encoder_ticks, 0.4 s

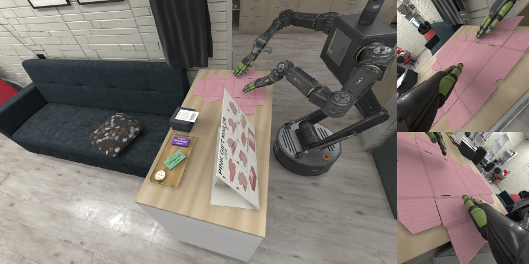R joints 85 54 -96 103 66 -43 29, 539 -184 -17, 6 3 -100, 86 51 7, 29, tips 55 104 75, 27 144 97, 5 153 102, -18 145 98, -39 121 88. L joints 76 44 -76 109 60 -68 39, 507 109 27, -1 0 -100, -88 47 1, 27, tips 56 -104 74, 27 -144 97, 6 -149 107, -18 -145 98, -40 -123 85. Torso joints 364. Base. Camera 768 1011 761, 12 -65 -75, -99 -2 -13
3010,2662,956,3221,2794,1563,2375,29,55,104,75,27,144,97,5,153,102,-18,145,98,-39,121,88,2917,2544,1182,3290,2732,1277,2491,27,56,-104,74,27,-144,97,6,-149,107,-18,-145,98,-40,-123,85,364,0,0,2048

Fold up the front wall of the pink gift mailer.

3011,2654,952,3210,2808,1548,2371,26,55,104,75,27,143,97,1,146,109,-18,145,98,-40,123,85,2965,2490,1204,3052,2833,1245,2341,29,56,-103,75,27,-144,97,4,-153,102,-18,-145,98,-40,-123,85,364,0,0,2048
